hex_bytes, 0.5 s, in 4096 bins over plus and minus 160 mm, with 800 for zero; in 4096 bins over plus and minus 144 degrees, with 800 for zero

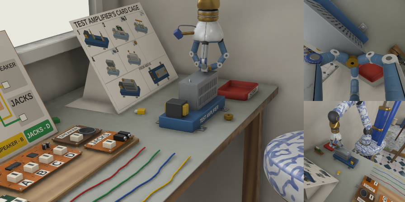R 155 393 1443, 0 100 1, 28 0 96, 18, tips 0 -22 132, 12 8 132, -13 8 131. Camera 503, -1 32 95, 100 2 0

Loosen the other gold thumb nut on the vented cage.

82C7F17FE8037FD472FA980080080080080080080C803802
